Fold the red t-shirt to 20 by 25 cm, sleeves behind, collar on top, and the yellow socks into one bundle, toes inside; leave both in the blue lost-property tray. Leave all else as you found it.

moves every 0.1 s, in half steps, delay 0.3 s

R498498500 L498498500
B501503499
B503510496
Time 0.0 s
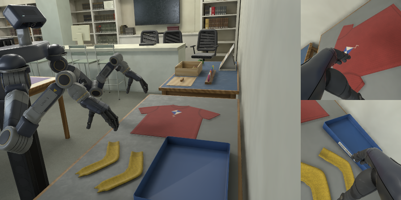C518 R443598475500600500600500493096t515488623i521606624m504606625r487607622l472604602e364598453 L470603610500600500400500507096t515512623i521394624m504394625r487393622l472396602e398604645

B506521491
B509531487
B512540484
B514548481
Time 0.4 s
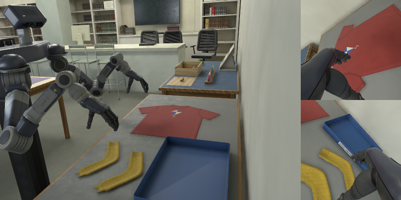C518 R443598476500600500600500492096t515488623i521606624m504606625r487607622l472604602e364598455 L471602610500600500400500508096t515512623i521394624m504394625r487393622l472396602e399604647

B516554478
B517559476
B519562474
L498500502 B519564473
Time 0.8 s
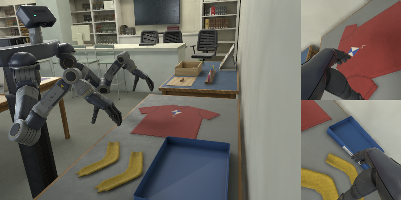C518 R446597489500600500599500487096t515488623i521606624m504606625r487607622l472604602e365598469 L481602622500600500401500513096t515512623i521394624m504394625r487393622l472396602e409604660

B519564474
B519562475
B518558476
B516553478
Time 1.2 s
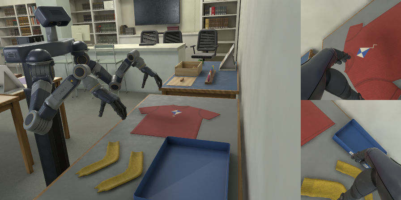C518 R450598507500600500598500479096t515488623i521606624m504606625r487607622l472604602e368598493 L495603636500600500402500521096t515512623i521394624m504394625r487393622l472396602e426604679

B513547481
B511539484
B509529487
B506519492
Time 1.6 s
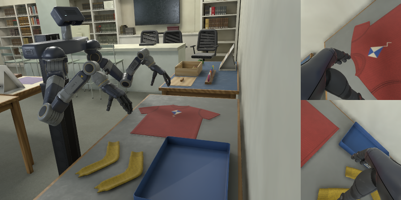C518 R455597523500600500596500472096t515488623i521606624m504606625r487607622l472604602e372598515 L510603649500600500404500528096t515512623i521394624m504394625r487393622l472396602e444604696

B502510496
hold
hold
hold
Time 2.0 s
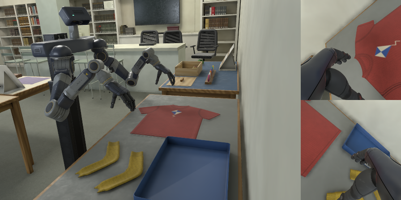C518 R458597530500600500595500469096t515488623i521606624m504606625r487607622l472604602e375598526 L517603654500600500405500531096t515512623i521394624m504394625r487393622l472396602e454604705

R500500502
hold
hold
hold
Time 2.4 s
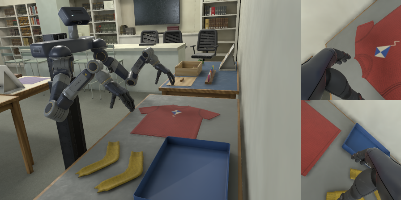C518 R457597529500600500595500469096t515488623i521606624m504606625r487607622l472604602e375598527 L516602653500600500405500531096t515512623i521394624m504394625r487393622l472396602e455604705

hold
R503506505t500505501i500495501m500494500r500494500l500496502 L498504500t500495501i500505501m500506500r500506500l500504502
R508514511t500512501i500488501m500488500r500488500l500491505 L498512500t500489501i500512501m500512500r500512500l500509505
R515522515i500487501m500488500r500488500l500492504 L498520500t500489501i500513501m500512500r500512500l500508504
R520528518t500513500i500488500m500488500r500488500l501494503 L498524498t500487500i500512500m500512500r500512500l500506503
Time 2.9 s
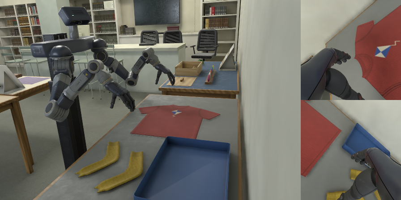C518 R457598529500600500595500469096t515488623i521606624m504606625r487607622l472604602e375598527 L516603654500600500405500531096t515512623i521394624m504394625r487393622l472396602e455604705

R525536521t500511500i500490500m500488500r500489500l501492503 L497530496t500488500i500510500m500511500r500511500l501508503
R528542525t500509501i500496500m500497500r500494500 L497536496t500491501i500504500m500502500r500506500
R528544527t500504500i500498500m500498500l500499500 L499538496t500497500i500502500m500502500l500501500
R528542527t500506500i500498500m500498500r500498500l500496500 L499536496t500493500i500503500m500502500r500502500l500504500
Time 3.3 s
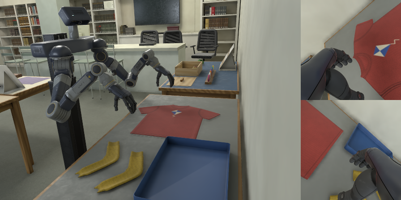C518 R461602532500600500595500469077t515501624i521591626m504593625r488593622l472596607e376600529 L516607653500600500405500531077t515500624i521409626m504407625r488407622l472404607e452607705

R530542526t501516499i500491500m500494500 L497536496t501482498i500509499m500507499
R530542526t500502500i500499500m500499500l500497501e513512514 L497536496t500500499i500501500m500501500
R528542527t500495500i500501500m500499500e511510512 L497538496t500505500m500501500
R528542527500502498500 L497538496500502500500i500496500
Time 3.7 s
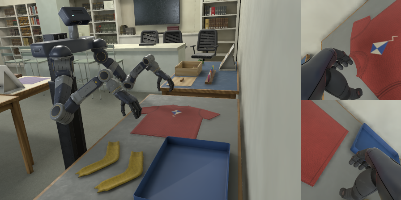C518 R467612537500600500595500469062t515510625i521586626m504587625r488587622l473590608e379605533 L516615652500600500405500531062t515491625i521414626m504412625r488413622l472410608e448611704

R528544527 L497536496i500499500
R528544525 L497536496
R525538523 L497532496
R523532520 L497528496
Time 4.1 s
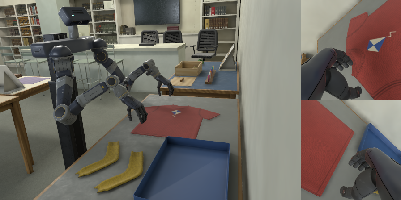C518 R474621543500600500595500469059t515511625i521584626m504585625r488585622l473587609e382607536 L516623651500600500405500532058t515489624i521416625m504415625r488415622l473414609e443614704

R517524515 L498520498
R510516510 L498514500
R504508507
hold
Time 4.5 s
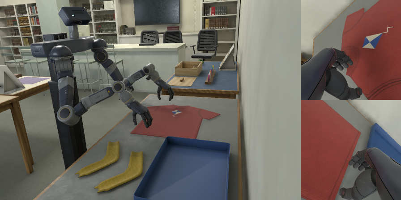C518 R480630548500600500595500468060t515509625i521584626m504584625r488585622l473587609e384610540 L516631650500600500405500532059t515490624i521416625m504415625r488415622l473414609e439617703

R498498500
hold
hold
hold
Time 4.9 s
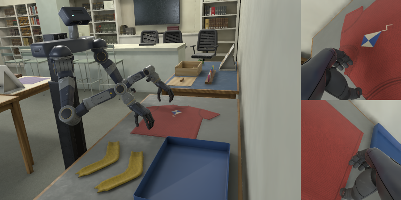C518 R482633549500600500595500468060t515509625i521584626m504584625r488585622l473587609e385610541 L516633650500600500405500532059t515490624i521416625m504415625r488415622l473414609e438618703

R498496500
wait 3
R496506501 L496506501
R496516503 L496514499
R499520504 L495518497
R499518504 L495520497
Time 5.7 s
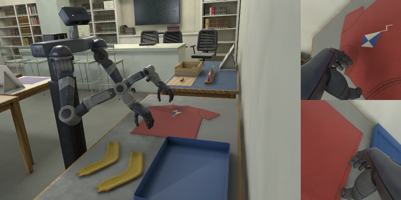C518 R482632549500600500595500468060t515509625i521584626m504584625r488585622l473587609e385610541 L516632650500600500405500532059t515490624i521416625m504415625r488415622l473414609e438618703

R498518502e496502501 L497520496e493504504
R498518502 L498518498e495502503
R498510502 Le496502501
L498502498
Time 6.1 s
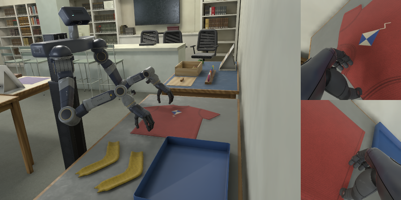C518 R482636550500600500595500468060t515509625i521584626m504584625r488585622l473587609e384612543 L515636649500600500405500532059t515490624i521416625m504415625r488415622l473414609e436619702

hold
hold
hold
R498502500 L498502502
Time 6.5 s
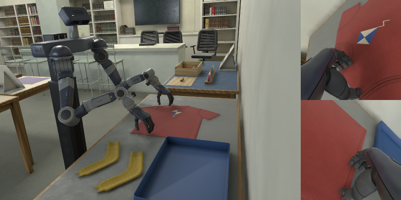C518 R482639550500600500595500468060t515509625i521584626m504584625r488585622l473587609e383612543 L515639649500600500405500532059t515490624i521416625m504415625r488415622l473414609e435620702

R498504500 L498504502
R498506500 L498506500
R498506500 L498506500
R498506502 L498506500
R498506502 L498506500
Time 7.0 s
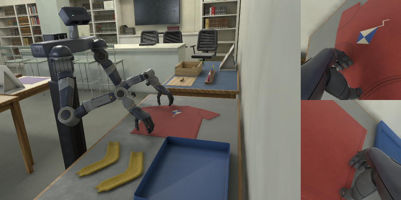C518 R482639550500600500595500468060t515509625i521584626m504584625r488585622l473587609e383613543 L515639649500600500405500532059t515490624i521416625m504415625r488415622l473414609e435620702

R498506500 L498506500
R498506500 L498506502
R498506500 L498506502
R498506500 L498506500
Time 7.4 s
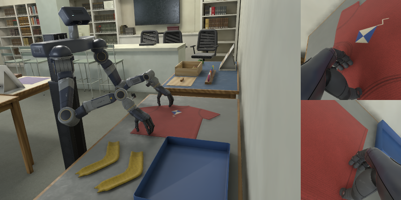C518 R482641550500600500595500468060t515509625i521584626m504584625r488585622l473587609e383613544 L515641649500600500405500532059t515490624i521416625m504415625r488415622l473414609e434620702

R498508500 L498508500
R500500500500500500500 L500500500500500500500
Lt499501500
L498500500
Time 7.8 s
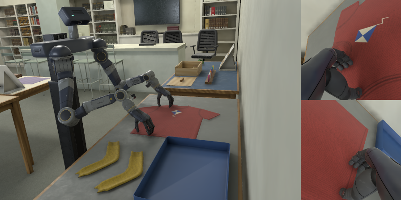C518 R482642550501600500595499468060t515509625i521584626m504584625r488585622l473587609e382614544 L515642649500600500405500532059t515490624i521416625m504415625r488415622l473414609e433620702

Rm500501500
hold
Rt499501499 Lm500500501
Ri500500499
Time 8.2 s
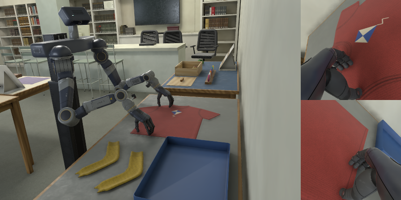C518 R482642550501600500595499468061t515509624i521584626m504584625r488585622l473587609e382613544 L515642649500600500405500532060t515491624i521416625m504416625r488415622l473414609e433620702

R496502501500500502500t499501500 L498502502
L498504502
R498504500
hold
R498506500i500500501 L498506500m499500500
Rm500500501
Rt501500500
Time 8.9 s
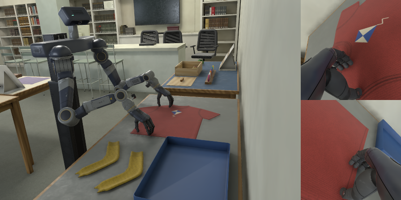C518 R482642550500600500595500468060t515510624i521584625m504585625r488585622l473587609e382613544 L515642649501600500405501532060t515491624i521416625m504416626r488415622l473414609e433621702

L498506502t501500500
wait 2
Rt500501501m499500501r500499500 Lm500501500r500501500l500501501
Rt500505500i500496500m500495500r500495500l500495500 Lt500495500i500505500m500505500r500505500l500507500
L498508500l500506500
Rt500504500i500495500m500495500r500495500 Li500505500m500505500r500505500
Rt500504500i500495500m500495500r500495500l500496500 Lt500496500i500505500m500505500r500505500l500505500
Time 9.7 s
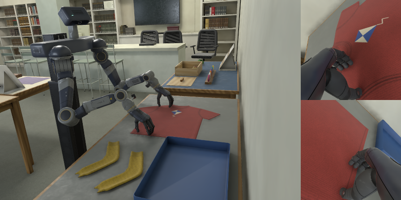C518 R482642550501600500595499468060t515510625i521584626m504584625r488584622l473587609e382613544 L515642649501600500405501532060t515491624i521416625m504416625r488415622l472414609e433621702

Rt500504500i500495500m500495500r500495500l500496500 Lt500496500i500505500m500505500r500505500l500506500
Ri500495500m500495500r500495500l500496500 L498506502t500496500i500505500m500505500r500505500l500506500
Rt500505500i500494500m500495500r500495500l500496500 Lt500495500i500505500m500505500r500505500l500505500
Rm500495500r500495500l500496500 Li500505500m500505500r500505500l500505500
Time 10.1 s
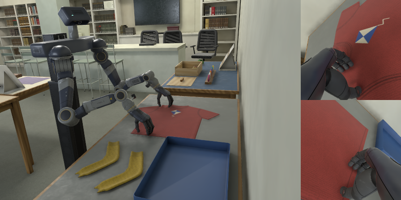C518 R482642550501600500595500468052t515512625i521579626m504579625r488578622l473581609e383613544 L515642649501600500405501532051t515487624i521421625m504421625r488422622l472422609e433621702

Rt500505500i500494500m500495500r500495500l500496500 L498506500t500495500i500505500m500505500r500505500l500505500
Rt500505500i500494500m500495500r500495500l500496500 Lt500495500i500505500m500505500r500505500l500505500
R498506500t500505500i500494500m500495500r500495500l500496500 Lt500495500i500505500m500505500r500505500l500505500
Rt500506500i500494500m500495500r500495500l500495500 Lt500495500i500506500m500505500r500505500l500505500
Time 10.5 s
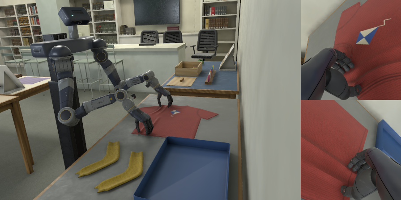C518 R482642550500600500595500468044t515515625i521574626m504573625r488572622l473575609e383613544 L515642649501600500405501532042t515484624i521426626m504426625r488428622l472429609e433621702

Rt500506500i500494500m500495500r500495500l500495500 Lt500494500i500506500m500505500r500505500l500505500
Rt500506500i500493500m500495501r500495500l500495500 Lt500494500i500506500m500505500r500505500l500505500
Rt500506499i500493499m500495500r500495500l500495500 Lt500494500i500506500m500505500r500505500l500505500
Rt500507500i500493500m500495500r500495500l500495500 Lt500494500i500506500m500505500r500505500l500505500
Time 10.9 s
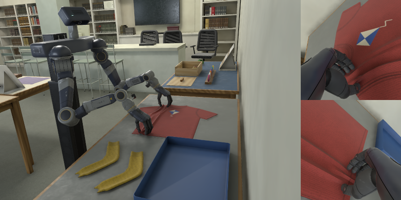C518 R482642550500600500595500468034t515519625i521568626m504568625r488565622l472570609e383613544 L515642649501600500405501532033t515480625i521431626m504432625r488434622l472435609e433621702

R498506502t500506500i500493500m500494500r500495500l500494500 Lt500493500i500506500m500505500r500505500l500505500
Rt500505500r500495500l500494500 L498506500t500493500i500507500m500505500r500505500l500505500
Rt500507500i500493499m500495500r500494500l500494500 Lt500493500i500507500m500505500r500505500l501505500
Rt500507500i500493500m500495500r500494500l500494500 Lt500493499i500507499m500505500r500505500l501505500
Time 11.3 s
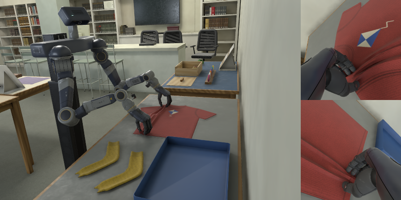C518 R482642550500600500595500468023t515524624i521562626m504562625r488560622l472565609e383613544 L515642649501600500405501532023t515475625i521437626m504437625r488440622l472441609e433621702

Rt500507500i500493500m500495500r500494500l500494500 Lt499493499i500508499m500505500r500505500l500505500
Rt500507500i500493499m500495500r500494500l500494500 Lt499493499i500507499m500505500r500506500l500504500
Rt500508500i500493498m500494500l501494500 Li500506499m500505500r500506500l500503500
R498506500t500504499m500494500 Lt500497500i500502500m500506500
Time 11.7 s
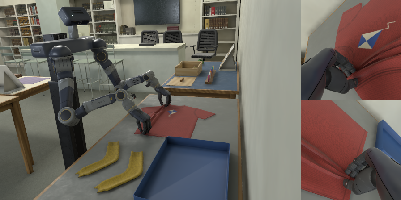C518 R482642550500600500595500468011t515530625i521555626m504556625r488553622l472557610e383613544 L515642649501600500405501532009t516468625i521444626m504443625r488446622l473447609e433621702

Rm500494499 Lt500498499i500501499m500506499
Rt501520494i498489496m500496497 L498506502t500495499i500503499m500504499
Rt503533488i497484493m500494496 Lt501481494i499511496m501504497
Rt504541481i497480490m501492494 Lt503468488i498515494m501507496
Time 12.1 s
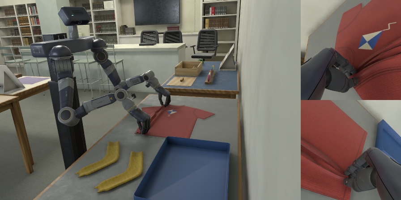C518 R482641550500600500595500468004t515532626i522551626m504550626r488547622l473550610e383613544 L515642649501600500405501532004t516467625i521447626m504448626r487452622l472451609e433621702

Lt504461482i498520491m501509495
Ri494481491m501490495
Lt505462482
Rt505537482i496479490 Lm500509495
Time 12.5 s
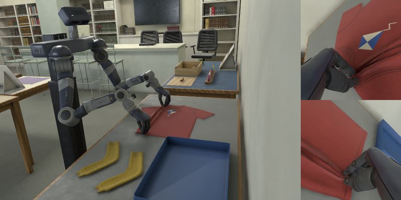C518 R482641550500600500595500468000t515535625i524549625m504551625r488547622l473549610e383613544 L515642649500600500405500532001t514466625i517449625m504450625r487452622l472451609e433621702

L498506500t504462482
R498508498
Lm502509495
hold
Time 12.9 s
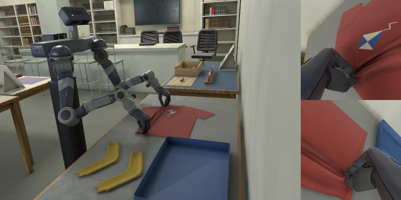C518 R482641550500600500595500468000t514536625i522550626m503551626r488547622l473549610e383613544 L515642649500600500405500532001t515466625i520449626m503450625r487452622l472451609e433621702

hold
hold
hold
hold
hold
R498506498
hold
hold
R498508498
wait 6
R498506498
hold
hold
R498508498
hold
hold
hold
R498502498 L500502500
R498496498 L498494500
R498486500500500498500 L498484500500500498500
R498474500 L498474500t504462482
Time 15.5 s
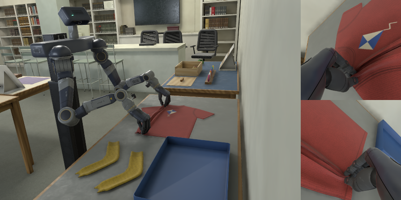C518 R482641550500600500595500468000t514536625i522550626m503551626r488547622l473549610e383613544 L515642649500600500405500532001t515465625i520449626m503450625r487452622l472451609e433621702

R496466499497500496500 L498466502499500496500
R496462501497500496500 L498462502
R498462500 L498462502500500498500m502510495
R498462500500500498500 L498462500499500496500
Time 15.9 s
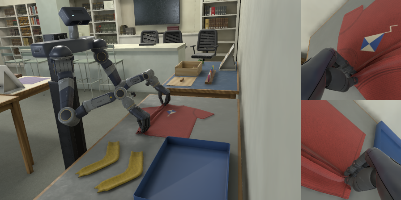C518 R482638550501600500595499468000t514537625i522550626m503551626r488547622l473549610e383613543 L515638649501600500405501532001t516465625i521448626m503450625r487452622l472451609e434620702

R498462500499500496500 L498462500
R498462500499500496500m502489494 L498462500498500498500
R498462500e511484483 L498462502497500496500
R498462500498500498500e511482483 L498462502
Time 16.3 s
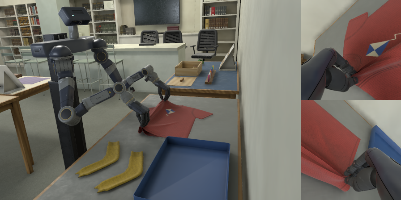C518 R481630550503600499595497468000t514537625i522550626m503551626r488547622l473549610e385611542 L515630649504600499405504532001t516465625i521448626m506449625r487452622l472451609e437619703

R498464500497500496500e510484488 L498462502500500498500
R498464500 L498462502499500496500
R496466501500500498500 L496468501
R496470501500500498500 L496472501500500498500
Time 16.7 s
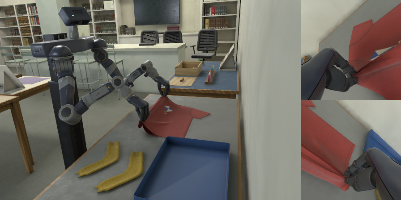C518 R481623550505600498595494468000t514537625i522550626m504551626r488547622l473549610e387608539 L515623649505600498405506532001t516465625i521448626m506449626r487452622l472451609e440617703

R498478500500500498500 L498478502
R498484500500500498500 L498484502
R498492500
L498496500
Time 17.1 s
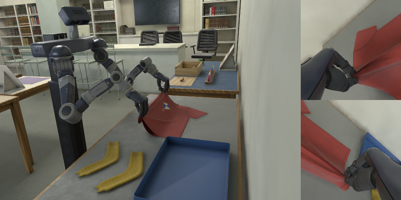C518 R481615550507600497594492468000t514537625i522550626m504551626r488547622l473549610e388606537 L515615649508600498406508532001t516465625i521448626m506449626r487452622l472451609e443614703

hold
hold
hold
hold
R496490501 L498492502500500498500
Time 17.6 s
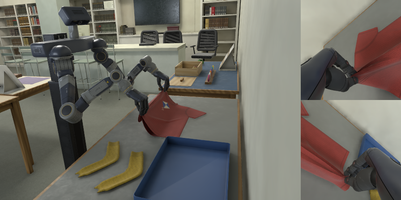C518 R481614550508600497594492468000t514537625i522550626m504551626r488547622l473549610e389605537 L515614649507600498406508532001t516465625i521448626m506449626r487452622l472451609e444613703

R496480501500500498500 L496482503
R496470501499500496500 L495470503499500496500
R494462501497500496500 L495462503499500496500e520484506
R492452502497500496500 L495452503499500494500e524480507
R493446504499500494500 L493448504497500495500e526478505
R493446504499500494500 L490446502497500496500
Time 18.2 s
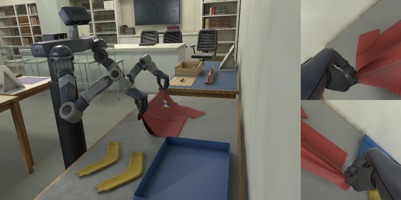C518 R481610550509600497594490468000t514537625i522550626m504551626r488547622l473549610e390604536 L514610649509600497406509532001t516465625i521448626m506449626r487452622l472451609e446613703

R492444502499500494500 L493446504499500496500
R492444502499500496500e517468482 L493446504499500494500i498522490
R490446502497500496500 L493446504499500494500
R491446504497500495500 L492446502499500496500
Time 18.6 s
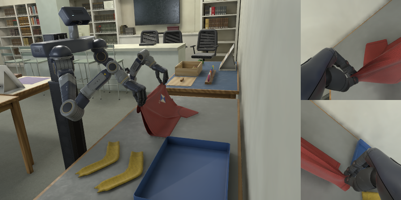C518 R480599550513599495594486468000t514537625i522550626m504551626r488547622l473549610e393600533 L513599650513599496406513532001t516465625i521448626m506449626r487452622l472451609e451608705

R493444504499500494500 L493444504497500496500
R492444502499500496500 L493444504497500495500
R492446502497500495500 L491446504499500494500
R492446502497500495500 L491446504499500494500
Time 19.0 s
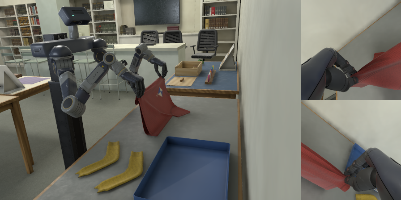C518 R479587551517598494593482469000t514537625i522550626m504551626r488547622l473549610e396593530 L512588650516599495407517531001t516465625i522448626m506449626r487452622l472451609e457602704

R490444502499500494500e516462489 L493446504499500494500
R493444504e516458487 L493446504499500494500
R492446502499500496500 L493446504
R492444502497500495500 L493446504497500496500
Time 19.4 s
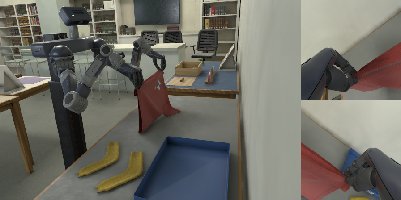C518 R478577551520598493593479469000t514537625i522550626m504551626r488547622l473549610e400587528 L511577651520598494407521531001t516465625i522448626m506449626r487452622l472451609e462596703

R490444502497500495500 L493446504497500495500e521460502
R492444502499500494500e505454487 L493446504499500494500e519452514
R493446504499500494500e494444481 L493446504499500494500e517448521
R493450504499500494500e488444480 L493450504e514450526
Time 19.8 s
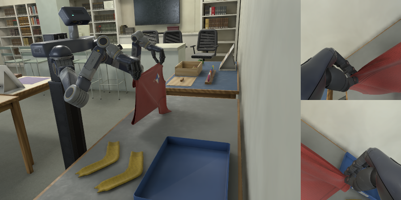C518 R476564551524597492592475469000t514537625i522550626m504551626r488547622l473549610e404578525 L510564651523597492408525531001t516465625i522448626m506449626r487452622l472451609e467588702

R492458502499500496500e486450482 L493458504499500496500e509454525
R494468501e492466489 L495468503499500496500e506466519
R494478501500500498500 L496478503e503476516
R496488501 Le500488510
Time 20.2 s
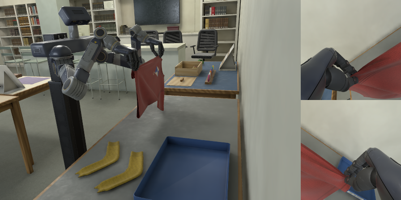C518 R475552552528596490591470469000t514537625i522550626m504551626r488547622l473549610e403567522 L509553651527596491409529530001t516465625i522448626m506449626r487452622l472451609e471577706

L498496500
L496498501
hold
hold
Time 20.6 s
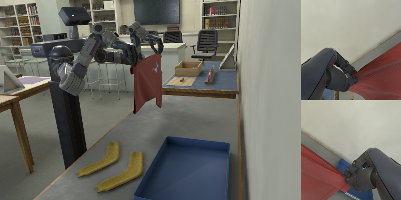C518 R475547552529595490590469469000t514537625i522550626m504551626r488547622l473549610e402562521 L509548652529595491410530530001t516464625i522448626m506449626r487452622l472451609e472571709

hold
hold
hold
hold
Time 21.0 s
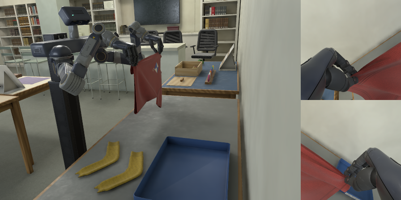C518 R475547552529595490590469469000t514537625i522550626m504551626r488547622l473549610e402562521 L508548652529595491410530530001t516464625i522448626m506449626r487452622l472451609e472571709

hold
hold
hold
hold
